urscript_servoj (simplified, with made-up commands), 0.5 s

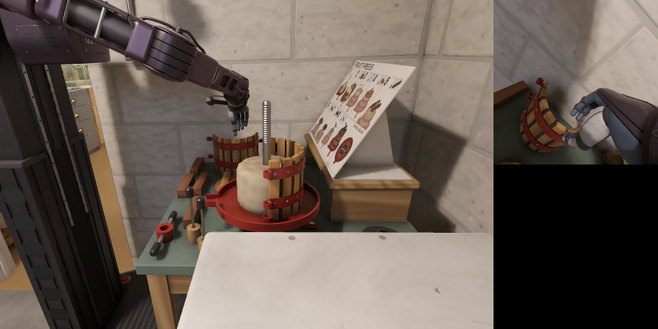R joints 64 4 -97 70 94 -34 -37, 439 190 174, 0 13 -99, -2 99 13, 28, tips 12 19 105, 18 60 106, 3 60 106, -10 60 102, -23 61 92. Torso joints 789. Base. Camera 523 -737 423, -5 92 -38, 100 4 -3
servoj([1.1201, 0.0680, -1.6955, 1.2219, 1.6405, -0.5892, -0.6435])
rq_move(165)
set_thumb([0.012, 0.019, 0.105])
set_index([0.018, 0.060, 0.106])
set_middle([0.003, 0.060, 0.106])
set_ring([-0.010, 0.060, 0.102])
set_little([-0.023, 0.061, 0.092])
set_torso([0.789])
set_base([0.000, 0.000, 0.0000])

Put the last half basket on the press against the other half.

servoj([1.0858, 0.0432, -1.6743, 1.1741, 1.6743, -0.6033, -0.7390])
set_base([0.000, 0.000, -0.0001])
